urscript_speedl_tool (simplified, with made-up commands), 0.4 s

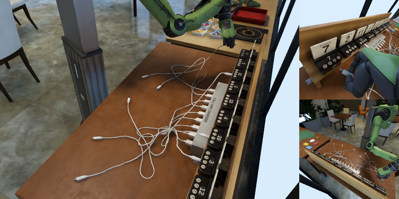R 415 574 1089, 24 96 14, -2 14 -99, 0, tips 17 35 106, 19 55 108, 7 45 63, -10 42 56. Base. Camera 1536, 0 65 76, 100 -1 0

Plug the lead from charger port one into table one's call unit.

speedl(in_tool([0.000, 0.000, 0.000, 0.00, 0.00, 0.00]), a=5)
rq_move(254)
set_thumb([0.000, 0.000, 0.000])
set_index([0.000, 0.000, 0.000])
set_middle([0.000, 0.000, 0.000])
set_ring([0.000, 0.000, 0.000])
set_base([-0.011, 0.000, -0.123])
